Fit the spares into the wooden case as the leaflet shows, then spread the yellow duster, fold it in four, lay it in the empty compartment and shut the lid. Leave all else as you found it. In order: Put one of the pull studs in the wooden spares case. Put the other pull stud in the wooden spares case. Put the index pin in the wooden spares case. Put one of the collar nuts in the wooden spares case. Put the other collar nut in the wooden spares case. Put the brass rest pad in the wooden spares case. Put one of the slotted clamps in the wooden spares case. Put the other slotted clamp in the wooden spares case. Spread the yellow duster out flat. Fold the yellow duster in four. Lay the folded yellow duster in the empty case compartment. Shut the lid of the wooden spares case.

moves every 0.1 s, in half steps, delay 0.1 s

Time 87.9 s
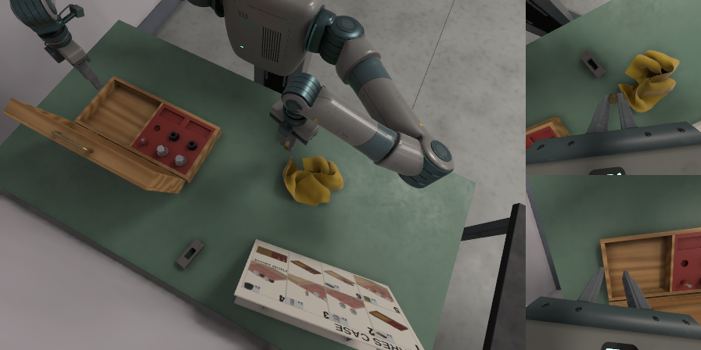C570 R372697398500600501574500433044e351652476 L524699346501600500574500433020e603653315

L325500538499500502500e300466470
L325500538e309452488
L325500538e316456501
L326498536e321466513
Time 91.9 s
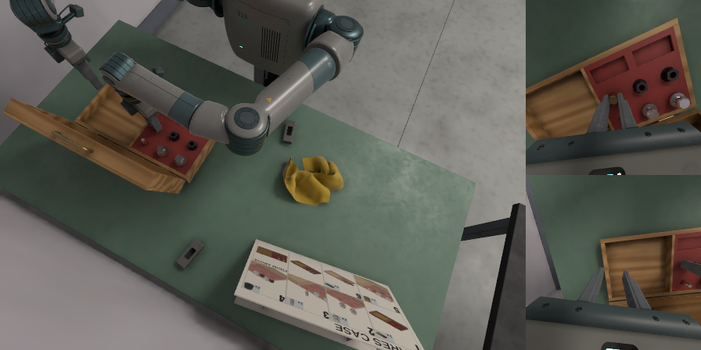C570 R371697398500600500574500433044e351652476 L420713367500600500574500433020e497650333

L504512502
hold
hold
hold
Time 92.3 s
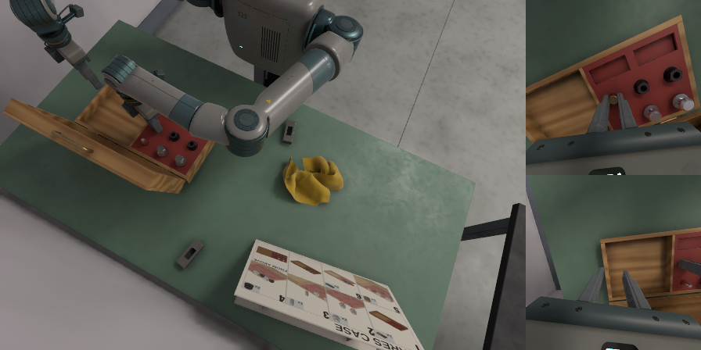C570 R371697398500600500574500433044e351652476 L419715367500600500574500433020e497651333

L504500502500500500519
hold
hold
hold
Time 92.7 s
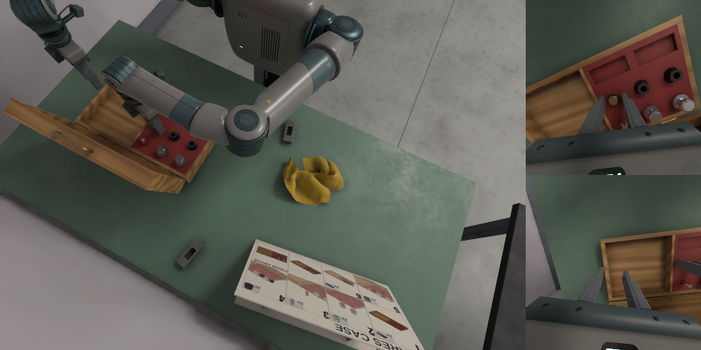C570 R371697398500600500574500433044e351653476 L420716367500600500574500433039e497652333

L503484499
L503460499
L516436488499500502500
L537420465496500503503
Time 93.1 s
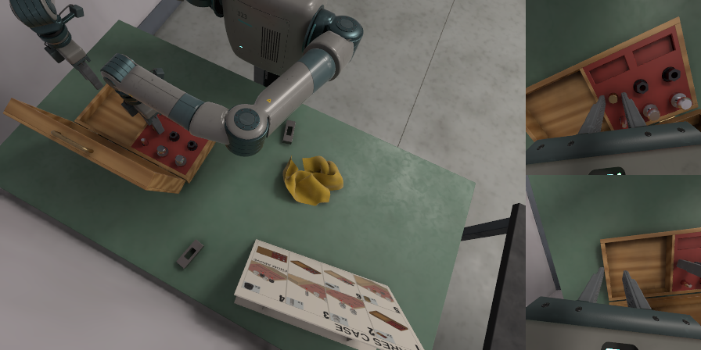C570 R371697398500600500574500433044e351652476 L420713367500600500574500433039e497651333

L563422434492502507505
L586438408488502510500e604460438
L603456387487504511500e627472427
L610468380486504513500e641480428
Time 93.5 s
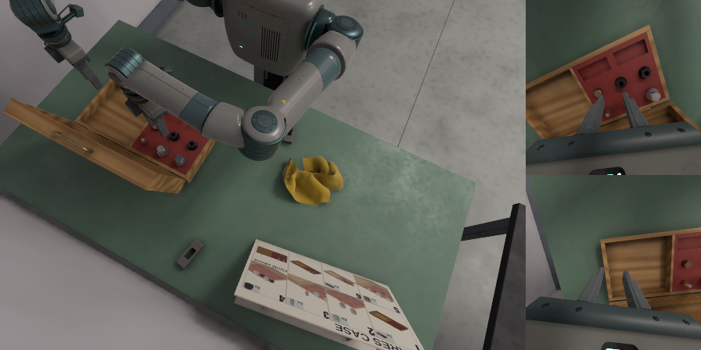C570 R371697398500600500574500433044e351652476 L428702357496600496574500432044e506644327

L614474375487504511505
L614478375488504510500
L614480372492504507503
L614482372495506504500
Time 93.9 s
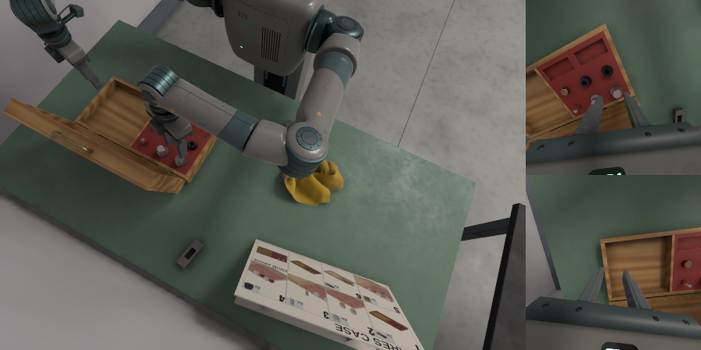C570 R371697398500600500574500433044e351653476 L445698338489599489572500431052e529642316

L609484368496506503503
L600488363
L582494356496502503503e599512485
L560500346496496503500
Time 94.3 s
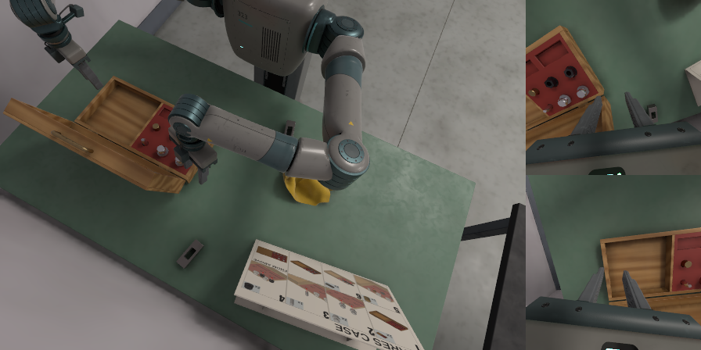C570 R372697398500600500574500433044e351653477 L461696317487598488570500429058e550644311

L531508340494492503503
L502516335493486505500
L479522339490484506500
L467524351490482506500
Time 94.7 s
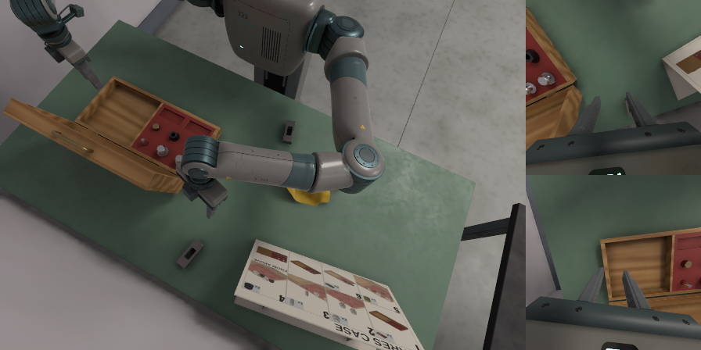C570 R371697398500600500574500433044e351653477 L465698290486598485574501432061e558647309

L464522372490484506505e446512503
L470518400493486505500
L478512431
hold
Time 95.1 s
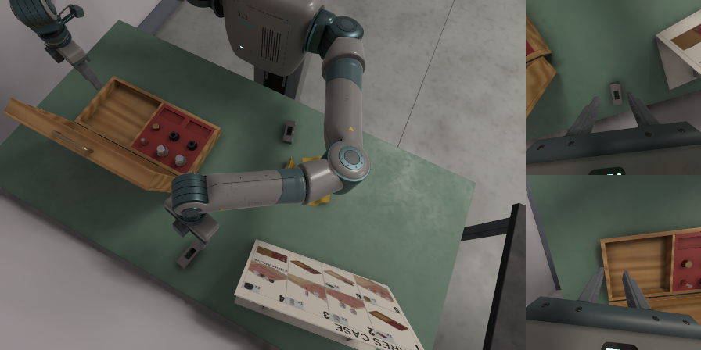C570 R371697398500600500574500433044e351653477 L461701273485597481578500438066e553649309

hold
L497498496497498501500
hold
hold
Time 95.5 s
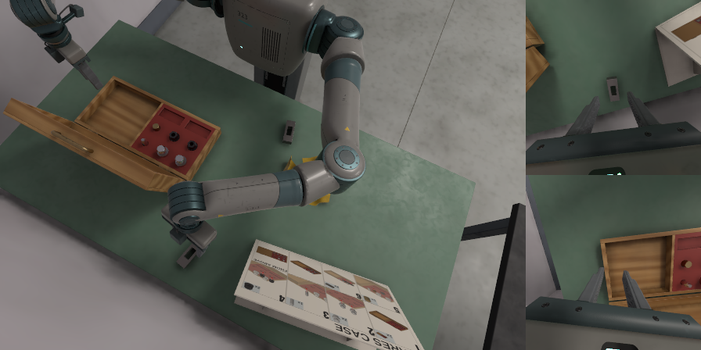C570 R371697398500600500574500433044e351653477 L459702270484597480579500439066e550649310

L502498501
L499510497500500500494
L496530491
L491552486499502502496
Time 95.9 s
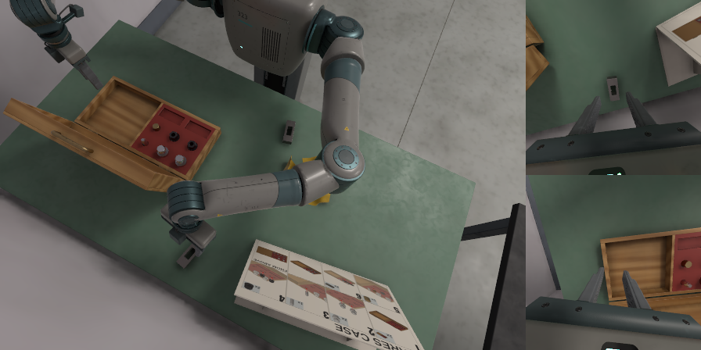C570 R371697398500600500574500433044e351653477 L459702270485597480579500439060e550649310

L490566481
L487572482499502502500
L489572483
L490566485
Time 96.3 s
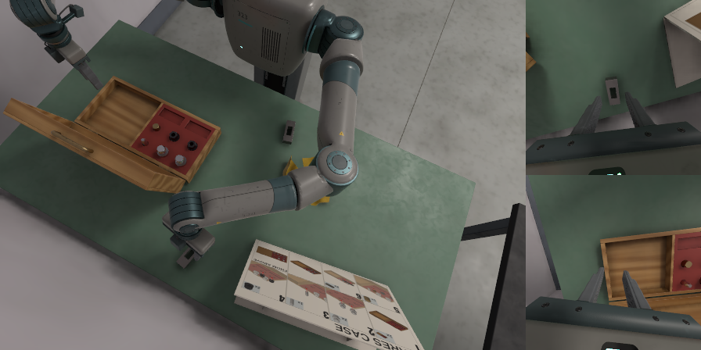C570 R371697398500600500574500433044e351653477 L457712267484597480579500438056e548655309

L492558489
L495544493
L498526495
hold
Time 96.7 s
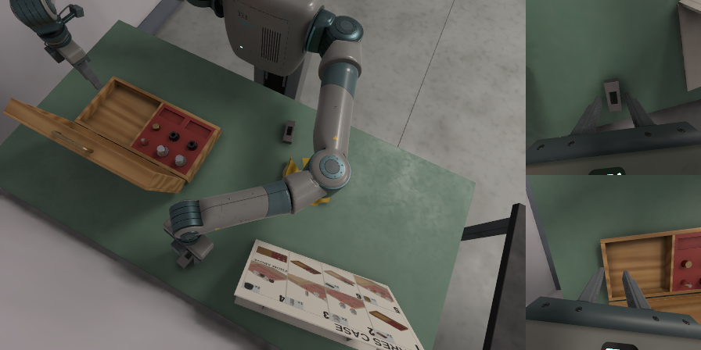C570 R371697398500600500574500433044e351653477 L455721265484597480579500438056e546660310

hold
hold
hold
L504500502500500500460
L504500502500500500460
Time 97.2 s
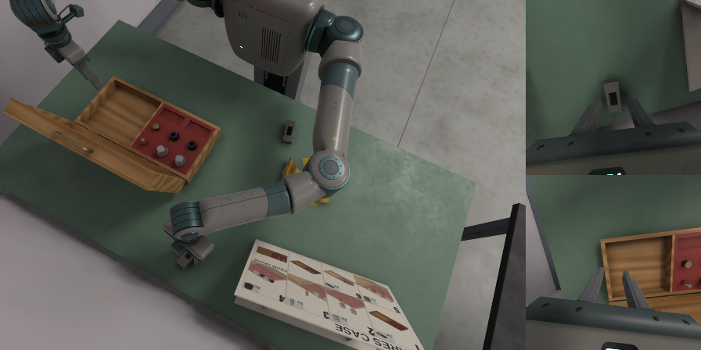C570 R371697398500600500574500433044e351653477 L455722265484597479579500438056e546661310

L504500502500500500460
L502498501500500500469
hold
L502494501
Re500498496 L502474501e495482502
L504444502
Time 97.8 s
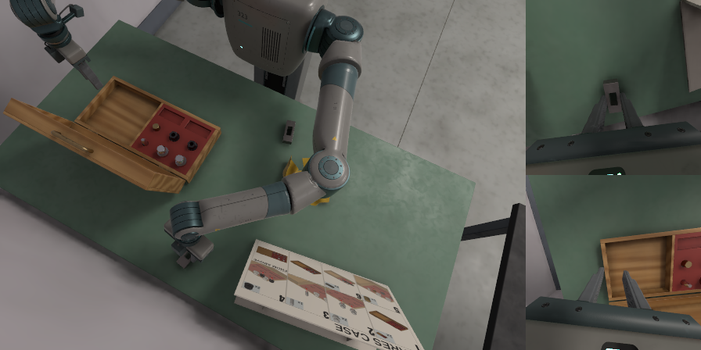C570 R371697398500600500574500433044e351653477 L455722265484597479579500438032e546661310

L504400502
L507368513499502502500
L515370549499516502500
L526394591498532504500e561452496
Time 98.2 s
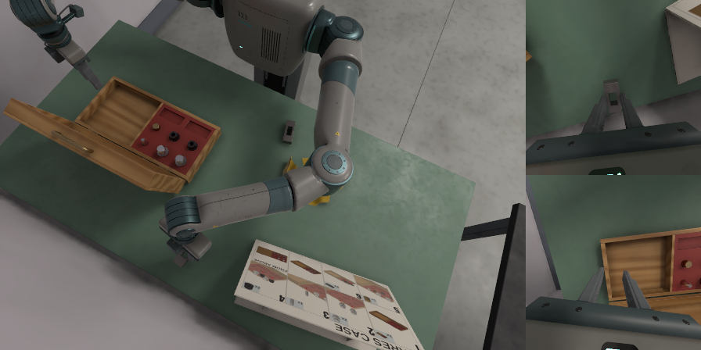C570 R371697398500600500574500433044e351652477 L455709266484597480578500438032e546655310

L538430629497546505500e586474492
L545456653497556505500e595488492
L549472667497562505500e596498495
L550482674497564505500e583506497
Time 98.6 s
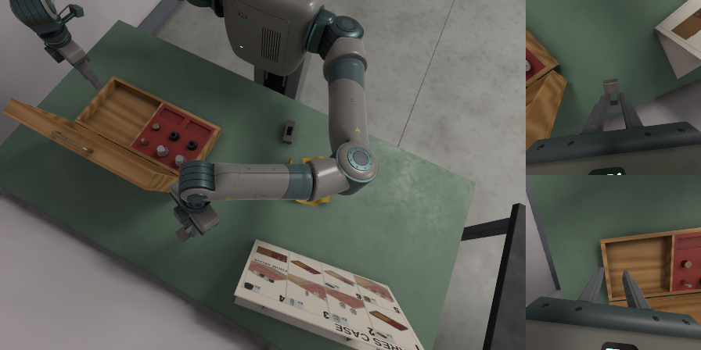C570 R372697398500600500574500433044e351652477 L460697284477596482562500422032e557649309

L545488678498564504500e573508498
L542492681501564503500e547506500
L530502682502560496500e516502500
L516510681504558493500e479500500
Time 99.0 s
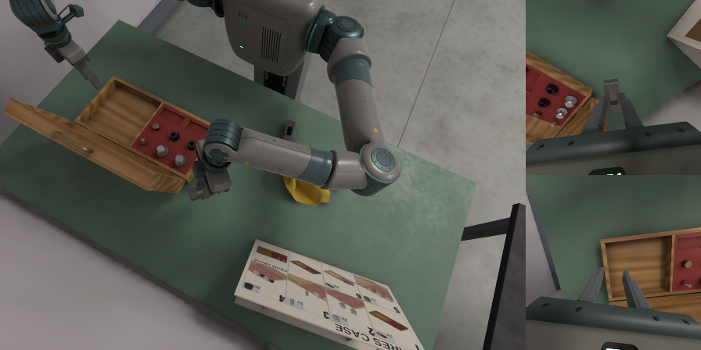C570 R371697398500600500574500433044e351652477 L466696311470595489533499406032e569649309

L495514679503558490500e445496500
L476514676503564490500
L459510671502570492500
L448508665501576494500
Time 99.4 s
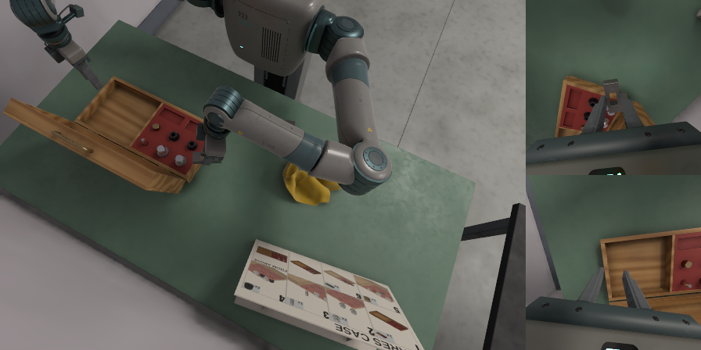C570 R371697398500600500574500433044e351652477 L465698337472596499502499400032e564648309

L445508654501576498500
L449514638501570498500
L461530606502552501500
L474546574502532501500
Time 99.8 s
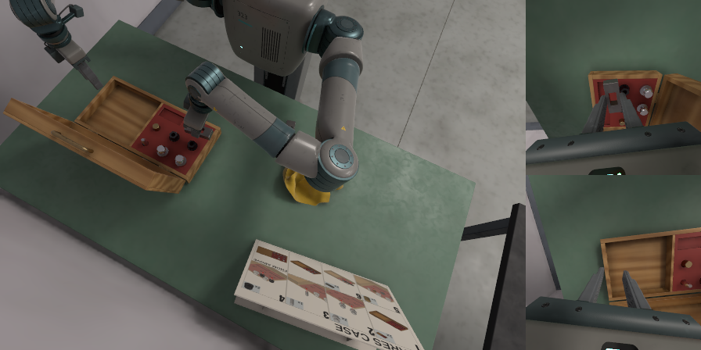C570 R371697398500600500574500433044e351652476 L457700360476597509464500407032e546649310

L487556541
L496554520
L501538507
hold
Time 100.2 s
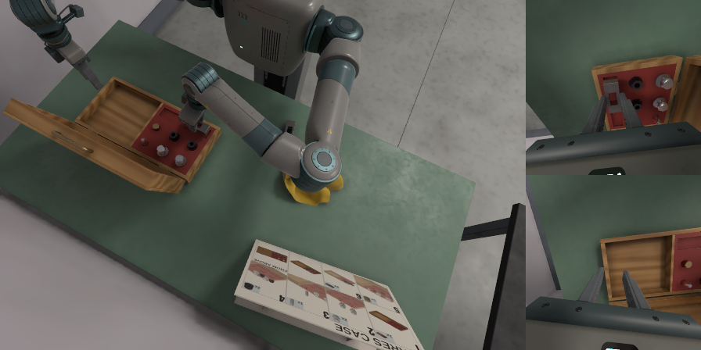C570 R371697397500600500574500433044e351652476 L454708367477597512455500411032e539655311

L501506503
hold
hold
hold
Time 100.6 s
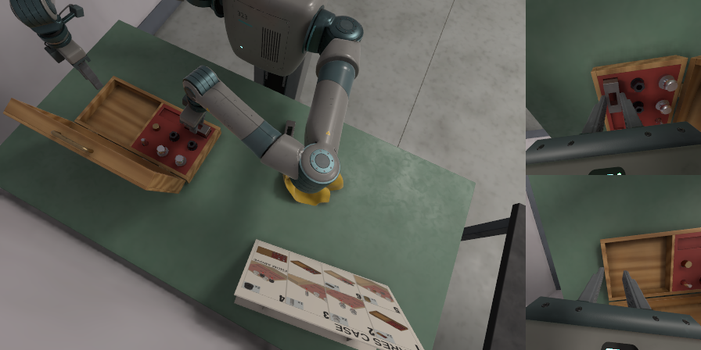C570 R371697398500600500574500433044e351652476 L454710367477597512455500411032e538657311

hold
L502498501
L501502503
L501508503500502500500
L501510503
L501512503
L502510501
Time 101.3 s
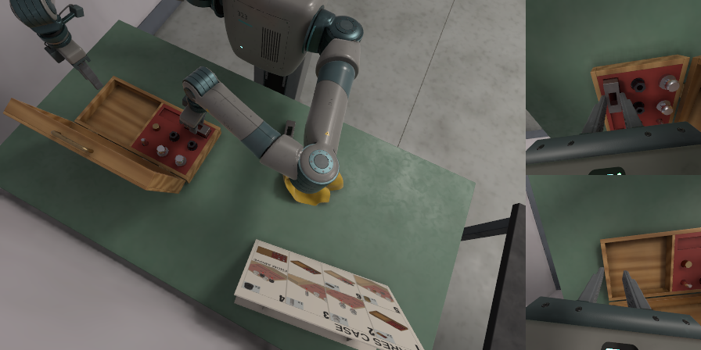C570 R371697398500600500574500433044e351652476 L453712367477597512454501411032e538658311

L502510501
L504512502
hold
L504504502
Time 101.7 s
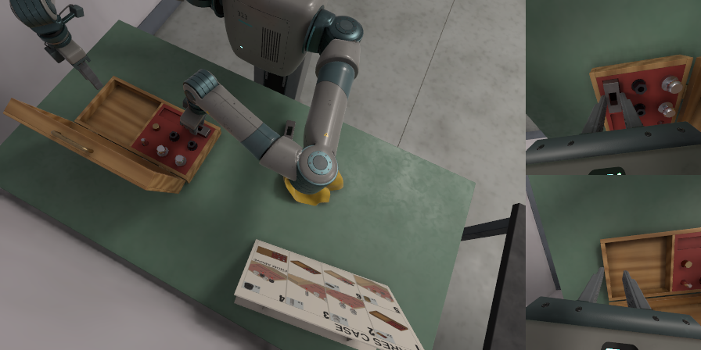C570 R371697398500600500574500433044e351652476 L453714367477597512454500411032e538659311

hold
L504502502500500500500
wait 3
L502496501
L502496501500500500500
hold
hold
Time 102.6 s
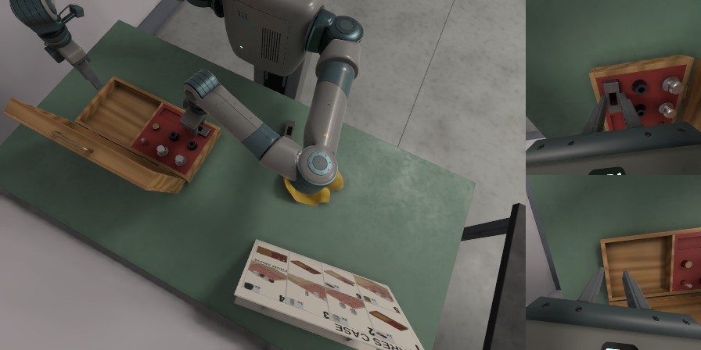C570 R371697398500600500574500433044e351652476 L453714367477597512454500411032e538659311

R525498491499494502503 L502498501500500500518
R553500481499488502506 L502494501
R590504467500480500500 L504478500
R619506455500472500503 L507456495500498500500
R642508447500468500500e505484389 L518432480501490498500
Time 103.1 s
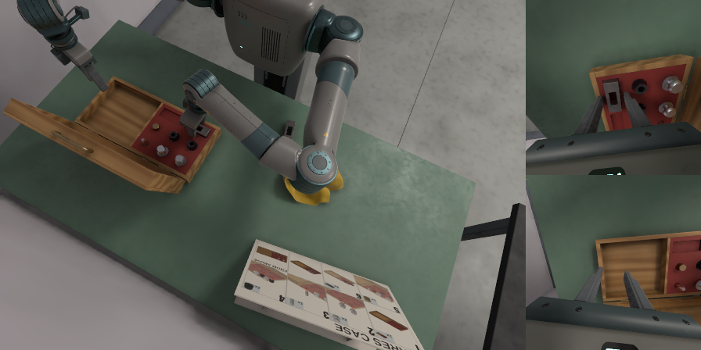C570 R377697395500600500577500437050e351652473 L453713368477597512454500411050e538659311

R654508442500466500504e512478372 L528420461502480496500
R661510441500464500500e518480360 L542428439502462492500
R664510440500464500503e527480351 L553444422502444488497
R664510440499464497500e540482345 L561464412503432486500
